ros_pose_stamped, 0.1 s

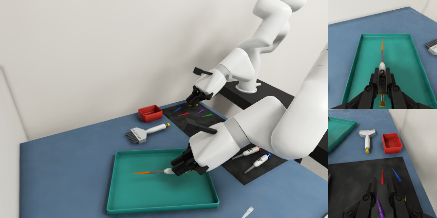R 562 -88 65, 79 3 -62, 4 -100 0, 22. L 771 239 63, 77 -22 -60, -28 -96 0, 15. Camera 970 611 464, -32 -81 -49, -93 36 1
right_pose: {position: {x: 0.5619, y: -0.0878, z: 0.0653}, orientation: {x: -0.899, y: -0.016, z: -0.437, w: 0.010}}
right_gripper: {position: 0.0220}
left_pose: {position: {x: 0.7707, y: 0.2394, z: 0.0631}, orientation: {x: 0.885, y: -0.126, z: 0.445, w: 0.064}}
left_gripper: {position: 0.0147}

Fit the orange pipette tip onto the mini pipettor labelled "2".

right_pose: {position: {x: 0.5618, y: -0.0881, z: 0.0653}, orientation: {x: -0.899, y: -0.018, z: -0.438, w: 0.007}}
left_pose: {position: {x: 0.7704, y: 0.2391, z: 0.0632}, orientation: {x: 0.885, y: -0.125, z: 0.444, w: 0.064}}
left_gripper: {position: 0.0000}
